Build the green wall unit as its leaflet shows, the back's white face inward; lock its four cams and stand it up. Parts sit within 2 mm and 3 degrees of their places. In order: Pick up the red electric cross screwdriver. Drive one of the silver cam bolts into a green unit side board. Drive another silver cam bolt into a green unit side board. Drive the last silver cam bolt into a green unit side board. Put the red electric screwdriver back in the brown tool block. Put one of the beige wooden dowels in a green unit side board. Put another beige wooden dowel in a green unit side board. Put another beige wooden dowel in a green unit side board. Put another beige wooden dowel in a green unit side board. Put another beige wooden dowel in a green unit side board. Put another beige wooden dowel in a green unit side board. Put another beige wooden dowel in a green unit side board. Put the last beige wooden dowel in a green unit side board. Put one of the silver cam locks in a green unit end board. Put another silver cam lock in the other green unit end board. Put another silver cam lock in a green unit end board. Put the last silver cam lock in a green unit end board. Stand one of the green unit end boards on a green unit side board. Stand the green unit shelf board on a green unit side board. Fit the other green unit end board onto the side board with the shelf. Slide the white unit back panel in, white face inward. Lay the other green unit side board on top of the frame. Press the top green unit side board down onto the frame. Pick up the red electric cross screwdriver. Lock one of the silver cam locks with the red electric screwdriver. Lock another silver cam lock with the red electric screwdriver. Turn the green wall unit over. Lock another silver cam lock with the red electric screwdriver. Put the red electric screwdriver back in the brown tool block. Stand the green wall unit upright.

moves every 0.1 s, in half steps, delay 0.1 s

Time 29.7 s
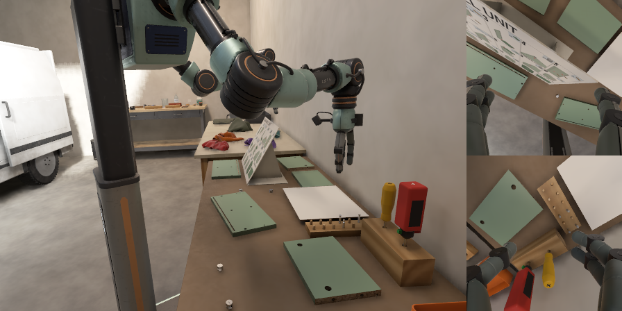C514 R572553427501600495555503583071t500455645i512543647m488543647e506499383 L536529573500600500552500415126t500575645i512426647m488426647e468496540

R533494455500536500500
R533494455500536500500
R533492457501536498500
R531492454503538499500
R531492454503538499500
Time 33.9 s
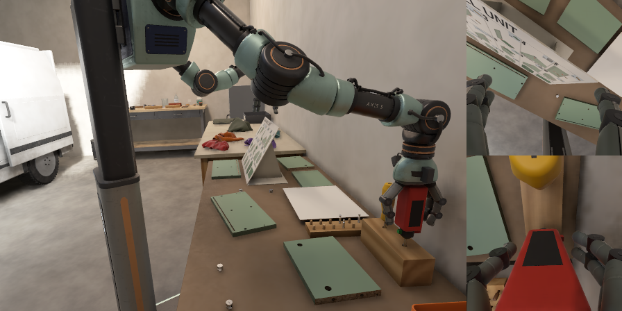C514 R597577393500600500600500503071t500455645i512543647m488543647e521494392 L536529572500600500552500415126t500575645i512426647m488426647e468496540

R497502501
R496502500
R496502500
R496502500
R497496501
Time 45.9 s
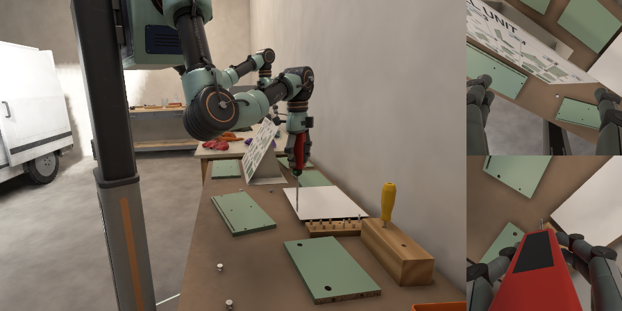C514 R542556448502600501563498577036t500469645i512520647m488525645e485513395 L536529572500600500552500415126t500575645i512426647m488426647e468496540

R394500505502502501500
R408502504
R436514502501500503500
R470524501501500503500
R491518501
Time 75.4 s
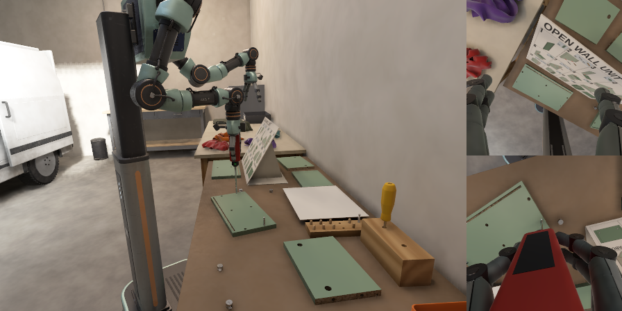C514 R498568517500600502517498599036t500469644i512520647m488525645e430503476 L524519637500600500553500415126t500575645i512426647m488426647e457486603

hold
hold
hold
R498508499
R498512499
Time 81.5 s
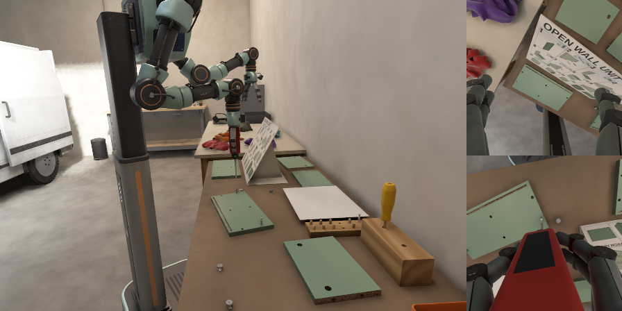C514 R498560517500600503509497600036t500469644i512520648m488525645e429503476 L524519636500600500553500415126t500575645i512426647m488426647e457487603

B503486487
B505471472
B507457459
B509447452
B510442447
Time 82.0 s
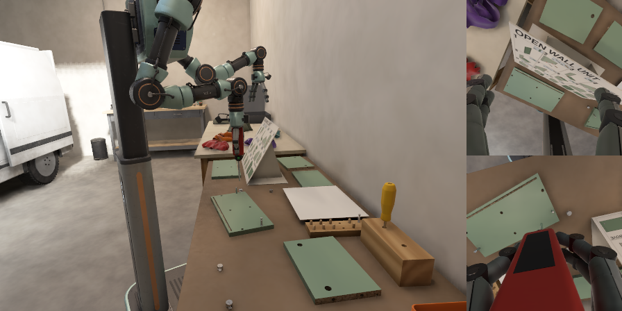C514 R503559505500600502516498599036t500469644i512521648m488525645e433503466 L537520622500600499546499411126t500575645i512426647m488426647e469486592

B509445449
R491494504 B507451454
B506463464
B504478478
B501492491
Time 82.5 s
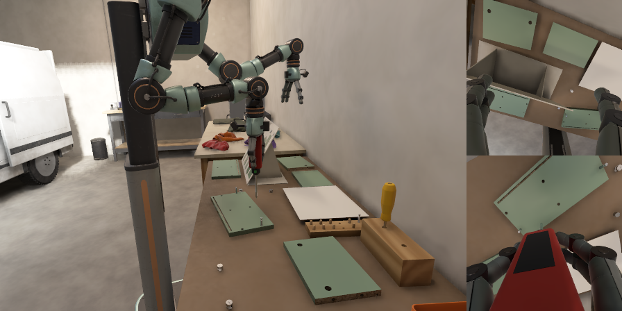C514 R515560465500600503533497594036t500469644i512520648m488525645e437503443 L570519574499600501530501405126t500575645i512426647m488426647e495487560

hold
hold
hold
hold
hold
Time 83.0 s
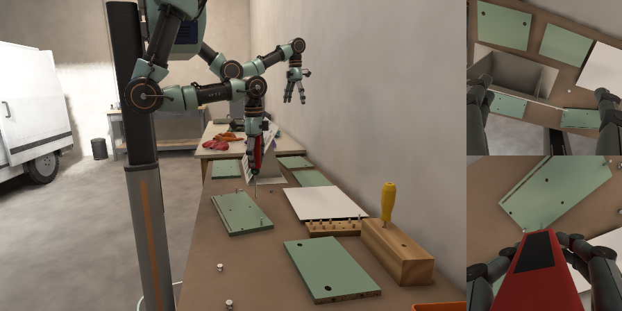C514 R514560465501600502534498594036t500469644i512521648m488525645e437503442 L571520574500600500529500404126t500575645i512426647m488426647e497487558

hold
hold
hold
hold
R527496495
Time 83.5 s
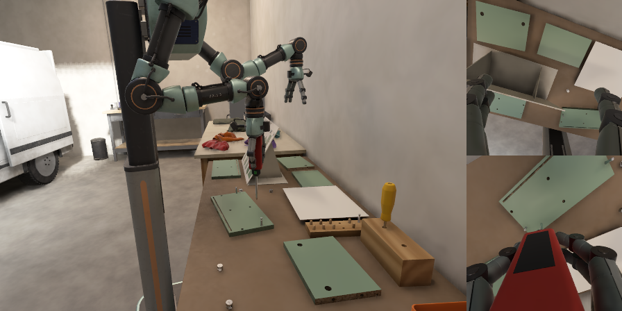C514 R515560463500600503534497594036t500469644i512521648m488525645e438503441 L571519572500600500529500404126t500575645i512426647m488426647e497487557

R560496488498498500500
R589496481
R602496479498500500500
R608494478498500498500
R606492479498498498500
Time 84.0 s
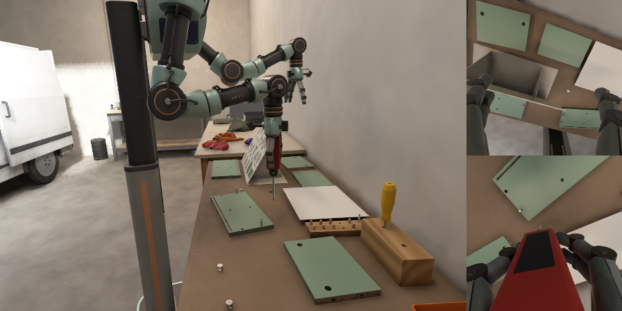C514 R532560460500600501534499594036t500469644i512520648m488525645e457508433 L571519572500600500529500404126t500575645i512426647m488426647e497487557

R604492479
R602492477i500468486
R604490477500500500500
R606490475
R604492477
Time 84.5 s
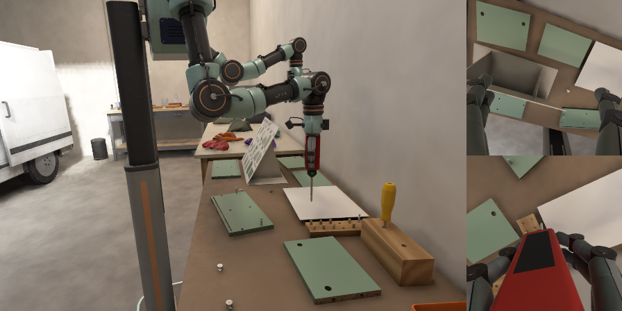C514 R561559453500600501533499594036t500469644i512520648m488525645e485508427 L571519572500600500529500404126t500575645i512426647m488426647e497487557

R602490477502500498500
R602488477
R594490478502502498500
R560504486
R529516494
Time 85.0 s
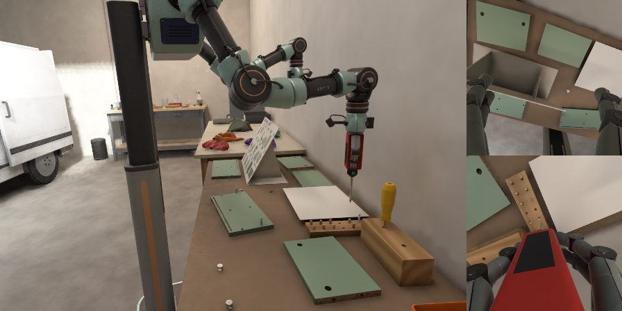C514 R589558446500600502534498594036t500469644i512520648m488525645e510500430 L571519572500600500529500404126t500575645i512426647m488426647e497487557

R506514499500500498500
hold
hold
hold
hold
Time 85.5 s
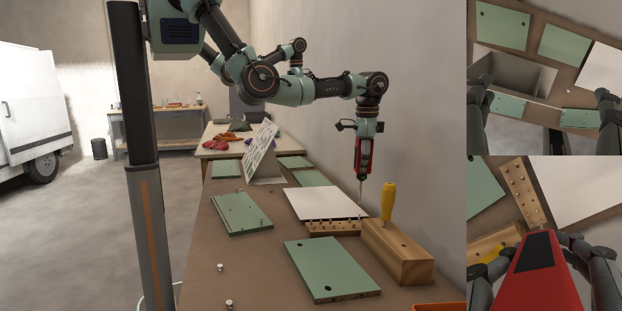C514 R593561445500600503534497594036t500469644i512520648m488525645e513499431 L571519572500600500529500404126t500575645i512426647m488426647e497487557

L498498502
hold
hold
R496494503
hold
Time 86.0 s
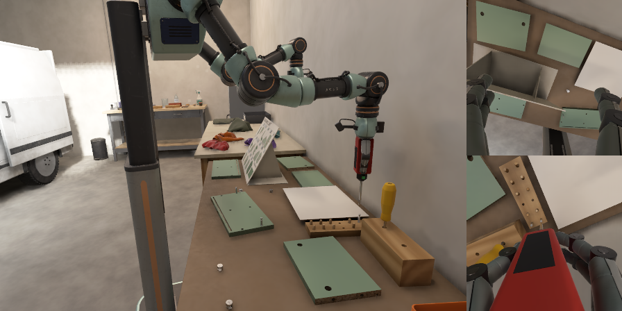C514 R593561445501600503534497594036t500469644i512520648m488525645e513499431 L571519572500600500529500404126t500575645i512426647m488426647e497487557

hold
hold
R498506500
R498516498
R498520498
R498516500
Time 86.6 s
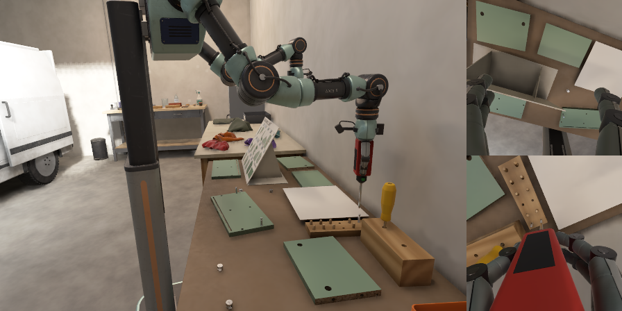C514 R593563445501600503534497594036t500469644i512520648m488525645e513499432 L571519572500600500529500404126t500575645i512426647m488426647e497487557

R498508502
hold
R498494500
hold
hold
hold
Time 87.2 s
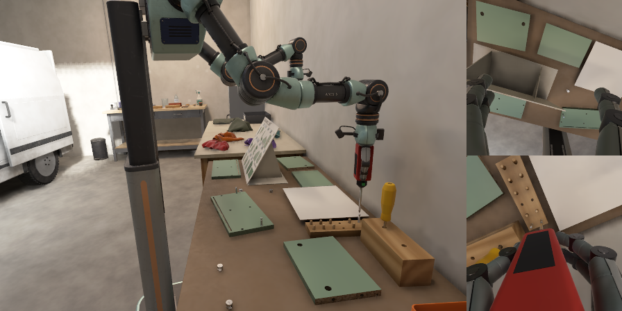C514 R593566445501600503534497594036t500469644i512520648m488525645e514499432 L571519572500600500529500404126t500575645i512426647m488426647e497487557

R498500502
R498502502
R496504501
R496504501
hold
hold
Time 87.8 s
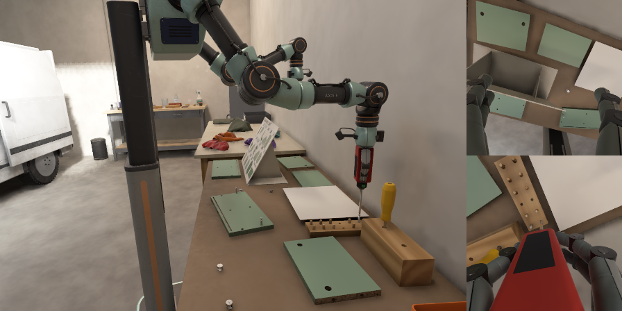C514 R593568445501600503534497594036t500469644i512520648m488525645e514499433 L571519572500600500529500404126t500575645i512426647m488426647e497487557

hold
hold
hold
hold
hold
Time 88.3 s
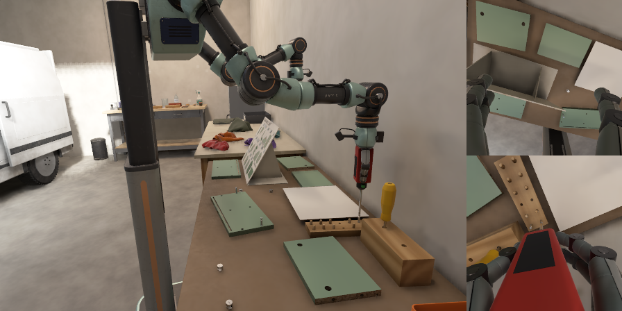C514 R593568445501600503534497594036t500469644i512520648m488525645e514499433 L571519572500600500529500404126t500575645i512426647m488426647e497487557

hold
hold
hold
hold
R498478502
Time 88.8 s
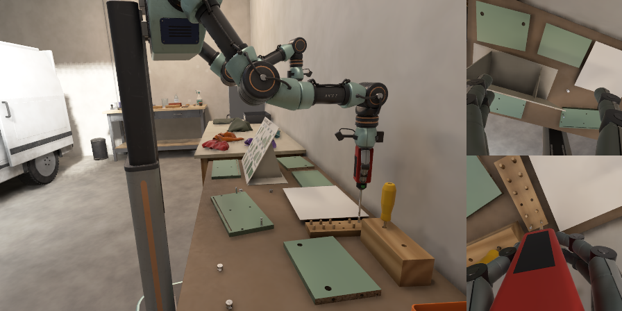C514 R593568445501600503534497594036t500469644i512520648m488525645e514499433 L571519572500600500529500404126t500575645i512426647m488426647e497487557

R498458502
R498448500
R496448499
R496452501
R496456501
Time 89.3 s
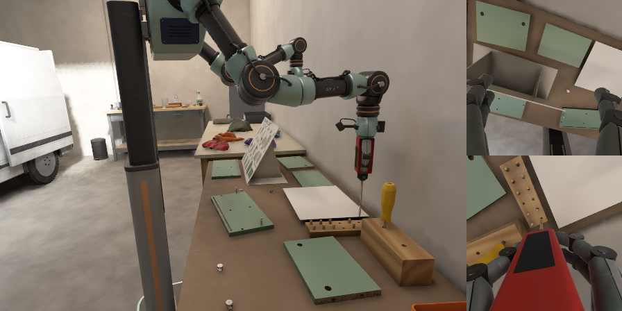C514 R593559445501600503534497594036t500469644i512520648m488525645e513499431 L571519572500600500529500404126t500575645i512426647m488426647e497487557

R498472502
R498486502
hold
hold
B499501500
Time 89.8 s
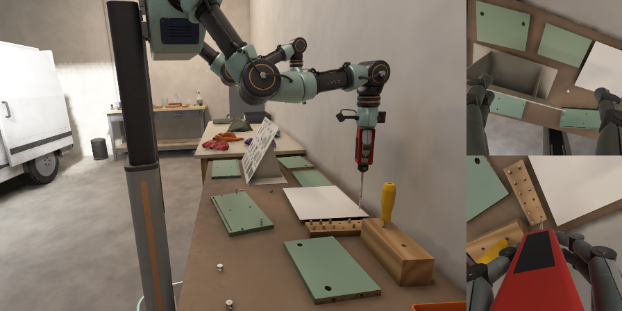C514 R593554445501600503534497594036t500469644i512520648m488525645e514498430 L571519572500600500529500404126t500575645i512426647m488426647e497487557

B497506498
B495512496
B492519495
B489526494
B485533492
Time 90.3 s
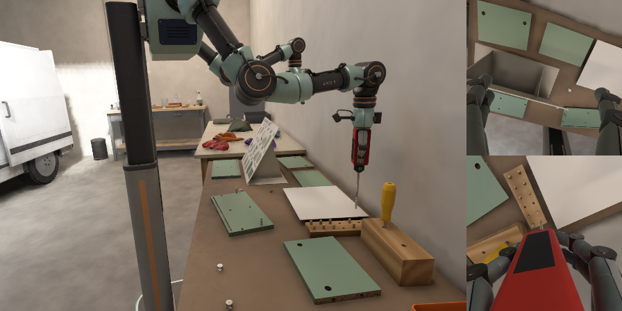C514 R590554446500600503535497594036t500469644i512520648m488525645e510498433 L569519574500600500528500404126t500575645i512426647m488426647e494487560

B483538490
Ri500467485 B481544488
B479549487
B477552486
B476556485
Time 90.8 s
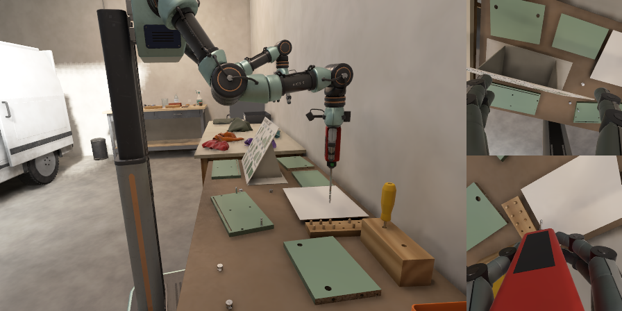C514 R572554459501600503538497592036t500469644i512520648m488525645e492498448 L557519587500600500524500403126t500575645i512426647m488426647e482487576

B475559484
B473563483
B471566482
B471567482
B471567482
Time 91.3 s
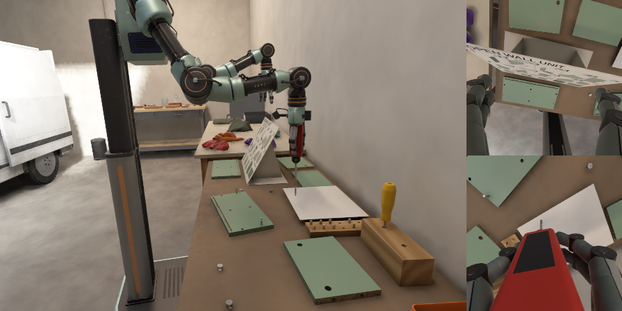C514 R548554478501600503544497590036t500469644i512520648m488525645e467498472 L540519607500600500518500402126t500575645i512426647m488426647e464487601

B471568482
B472567482
B472566482
B473563483
B473562484
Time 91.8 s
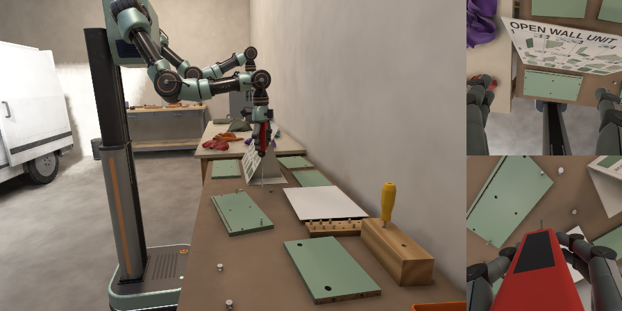C514 R521554502501600503550497587036t500469644i512520648m488525645e441498501 L522519631500600500511500401126t500575645i512426647m488426647e447487629

B475557485
B476554486
B478551486
B480546487
B483540489
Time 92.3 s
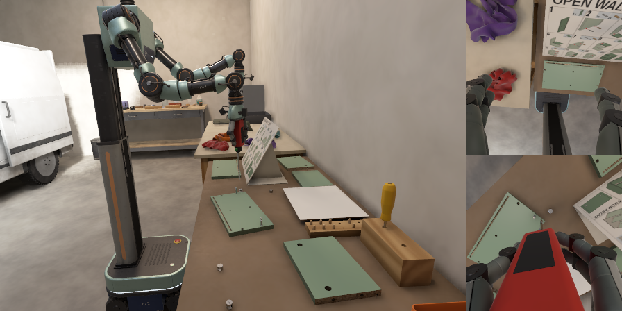C514 R500554523501600503555497584036t500469644i512520648m488525645e420498527 L508519652500600500506500400126t500575645i512426647m488426647e433487654

B485535491
B488528493
B490522494
B493516496
B496509498
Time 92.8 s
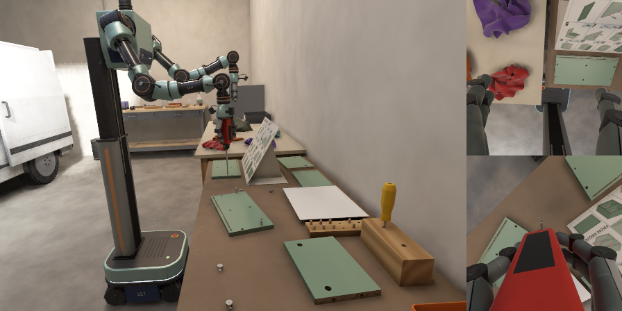C514 R489554536501600502557497582036t500469644i512520648m488525645e408498542 L501519665500600500503500400126t500575645i512426647m488426647e426487669

hold
hold
hold
hold
hold
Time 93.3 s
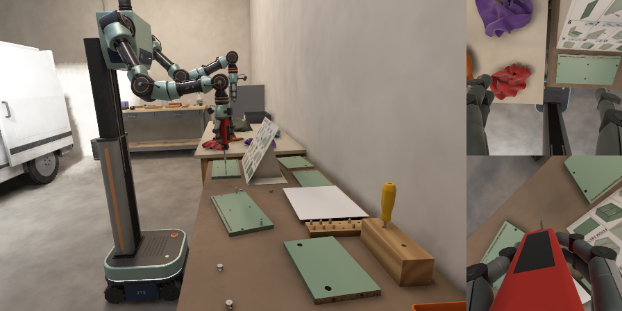C514 R488554537501600503558497582036t500469644i512520648m488525645e407498544 L500519666500600500502500400126t500575645i512426647m488426647e425487671

hold
hold
hold
hold
hold
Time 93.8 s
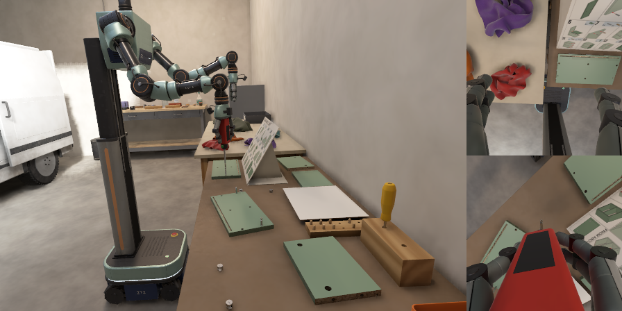C514 R487554537501600503558497582036t500469644i512520648m488525645e407498544 L500519666500600500502500400126t500575645i512426647m488426647e425487671

R490496528
R480498559
R474502585
R471502597
R468502605
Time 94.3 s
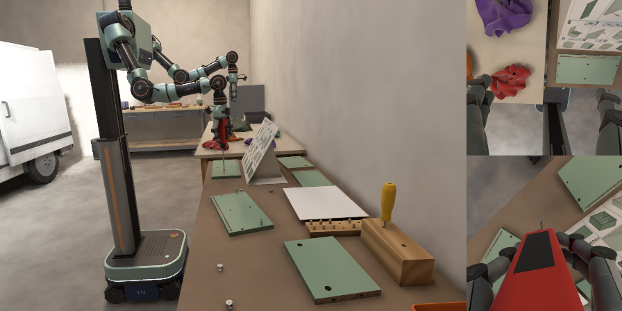C514 R485555547502600503558497582036t500469644i512520648m488525645e404502550 L500519665500600500502500400126t500575645i512426647m488426647e425487671

R470502601498498500500
R469502597
R474504586500500500500
R482514557
R489524524
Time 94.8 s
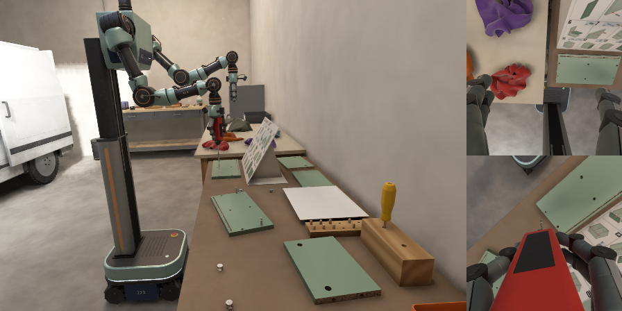C514 R478557573501600502557498582036t500469644i512520648m488525645e398508571 L500519666500600500502500400126t500575645i512426647m488426647e425487671

R495518507
R498504500
hold
hold
hold
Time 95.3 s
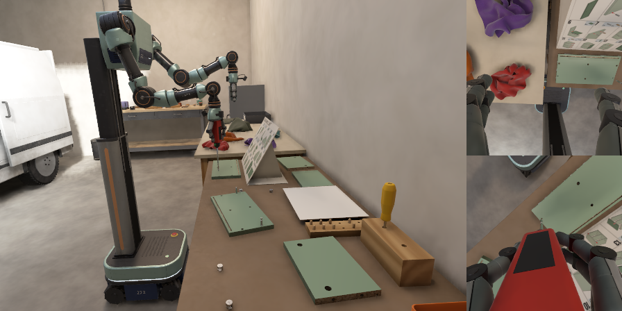C514 R477561576501600502557498582036t500469644i512520648m488525645e396508574 L500519666500600500502500400126t500575645i512426647m488426647e425487671

R498506500
R500518500
R500522500
R500518500
R498508500
